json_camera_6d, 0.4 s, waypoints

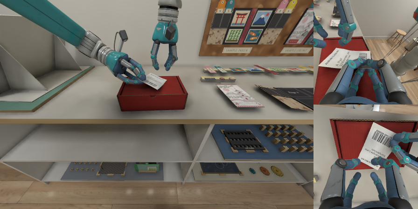R 20 -146 391, -9 79 61, -74 -46 49, 37, tips 0 -25 123, 25 0 123, 0 25 123, -26 0 123. L -52 -86 358, 83 56 -1, 13 -21 -97, 1, tips 0 7 122, 7 0 123, 0 -7 123, -7 0 123. Base. Head 0 38. Camera 1057, 0 -79 -62
{"right": {"position": [0.020, -0.146, 0.391], "rotation": [-0.668, 0.404, -0.625, -0.739, -0.462, 0.491], "gripper": 0.037, "thumb": [0.000, -0.025, 0.123], "index": [0.025, 0.000, 0.123], "middle": [0.000, 0.025, 0.123], "ring": [-0.026, 0.000, 0.123]}, "left": {"position": [-0.052, -0.086, 0.358], "rotation": [0.540, -0.806, 0.243, 0.128, -0.207, -0.970], "gripper": 0.001, "thumb": [0.000, 0.007, 0.122], "index": [0.007, 0.000, 0.123], "middle": [0.000, -0.007, 0.123], "ring": [-0.007, 0.000, 0.123]}, "base": [0.000, 0.000, 0.000], "head": [-0.001, 0.664]}

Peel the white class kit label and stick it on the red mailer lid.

{"right": {"position": [0.023, -0.147, 0.389], "rotation": [-0.672, 0.457, -0.582, -0.740, -0.411, 0.532], "gripper": 0.038, "thumb": [0.000, -0.026, 0.123], "index": [0.025, 0.000, 0.123], "middle": [0.000, 0.025, 0.123], "ring": [-0.025, 0.000, 0.123]}, "left": {"position": [-0.052, -0.086, 0.358], "rotation": [0.540, -0.806, 0.243, 0.128, -0.207, -0.970], "gripper": 0.000, "thumb": [0.000, 0.001, 0.119], "index": [-0.003, 0.000, 0.117], "middle": [0.000, 0.004, 0.116], "ring": [0.005, 0.000, 0.117]}, "base": [0.000, 0.000, 0.000], "head": [-0.001, 0.664]}
